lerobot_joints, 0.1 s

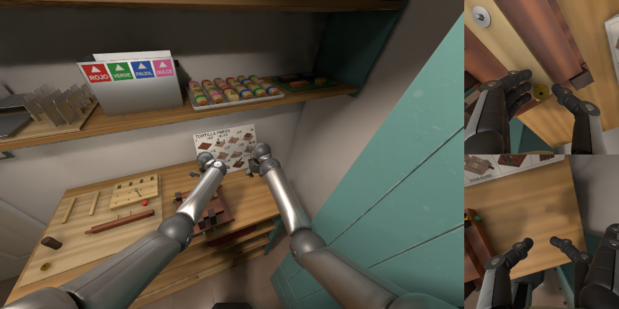R joints 34 -2 -14 74 -9 -91 103, 701 -133 173, 30 -4 -95, 14 -99 8, 27, tips 0 -23 145, 23 101 130, 0 22 147, -23 101 131. L joints 41 -11 -19 50 70 -94 114, 641 118 110, 2 0 -100, 96 -29 2, 34, tips 0 26 145, 23 -24 146, 0 -25 147, -23 -24 146. Torso joints 936. Base. Head 0 41. Camera 141 -1 811, 75 0 -66, 0 -100 0
{"right_j1.pos": 33.8, "right_j2.pos": -1.8, "right_j3.pos": -13.5, "right_j4.pos": 74.5, "right_j5.pos": -8.6, "right_j6.pos": -91.3, "right_j7.pos": 103.1, "right_grip.pos": 22, "right_thumb_x.pos": 0.0, "right_thumb_y.pos": -23.4, "right_thumb_z.pos": 145.0, "right_index_x.pos": 23.0, "right_index_y.pos": 101.3, "right_index_z.pos": 130.4, "right_middle_x.pos": 0.0, "right_middle_y.pos": 21.7, "right_middle_z.pos": 147.0, "right_ring_x.pos": -23.0, "right_ring_y.pos": 101.0, "right_ring_z.pos": 130.6, "left_j1.pos": 41.4, "left_j2.pos": -11.1, "left_j3.pos": -18.7, "left_j4.pos": 50.1, "left_j5.pos": 69.9, "left_j6.pos": -94.0, "left_j7.pos": 114.4, "left_grip.pos": 27, "left_thumb_x.pos": 0.0, "left_thumb_y.pos": 26.3, "left_thumb_z.pos": 145.1, "left_index_x.pos": 23.0, "left_index_y.pos": -24.3, "left_index_z.pos": 146.3, "left_middle_x.pos": 0.0, "left_middle_y.pos": -25.0, "left_middle_z.pos": 146.6, "left_ring_x.pos": -23.0, "left_ring_y.pos": -24.4, "left_ring_z.pos": 146.4, "t1.pos": 936.1, "forward.pos": 0.0, "left.pos": 0.0, "turn_left.pos": 0.0, "pan.pos": -0.1, "tilt.pos": 41.1}

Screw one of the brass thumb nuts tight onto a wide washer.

{"right_j1.pos": 33.8, "right_j2.pos": -1.8, "right_j3.pos": -13.5, "right_j4.pos": 74.5, "right_j5.pos": -8.6, "right_j6.pos": -91.2, "right_j7.pos": 103.1, "right_grip.pos": 22, "right_thumb_x.pos": 0.0, "right_thumb_y.pos": -23.6, "right_thumb_z.pos": 144.9, "right_index_x.pos": 23.0, "right_index_y.pos": 103.1, "right_index_z.pos": 128.6, "right_middle_x.pos": 0.0, "right_middle_y.pos": 21.8, "right_middle_z.pos": 146.9, "right_ring_x.pos": -23.0, "right_ring_y.pos": 103.5, "right_ring_z.pos": 128.2, "left_j1.pos": 42.0, "left_j2.pos": -11.6, "left_j3.pos": -17.8, "left_j4.pos": 49.1, "left_j5.pos": 68.9, "left_j6.pos": -93.1, "left_j7.pos": 114.8, "left_grip.pos": 17, "left_thumb_x.pos": 0.0, "left_thumb_y.pos": 18.7, "left_thumb_z.pos": 145.1, "left_index_x.pos": 23.0, "left_index_y.pos": -17.8, "left_index_z.pos": 146.3, "left_middle_x.pos": 0.0, "left_middle_y.pos": -18.4, "left_middle_z.pos": 146.6, "left_ring_x.pos": -23.0, "left_ring_y.pos": -17.9, "left_ring_z.pos": 146.4, "t1.pos": 936.1, "forward.pos": -0.2, "left.pos": -0.1, "turn_left.pos": 0.0, "pan.pos": -0.1, "tilt.pos": 41.1}
